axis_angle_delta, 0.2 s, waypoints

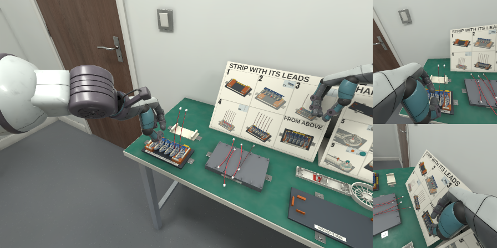R 764 -380 198, -24 19 -95, 94 31 -17, 15, tips 21 40 153, 30 75 154, 6 75 154. L 660 126 158, 1 -38 -93, -100 -4 0, 4, tips 24 -41 133, 26 -76 135, 9 -54 93. Base. Camera 243 9 526, 79 8 -61, 10 -100 0

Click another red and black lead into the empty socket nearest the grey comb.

right position: 0.0 -0.1 -0.1; rotation: 0.96 -0.16 -0.21 0.1; gripper: 1.4; thumb: 0.0 0.0 0.0; index: 0.0 0.1 0.0; middle: 0.0 0.0 0.0
left position: -0.2 -4.9 -0.7; rotation: 0.43 0.04 0.90 10.5; gripper: 0.4; thumb: 0.0 0.1 0.0; index: 0.0 0.0 0.0; middle: 0.0 0.0 0.0
base: 0.0 0.0 0.0
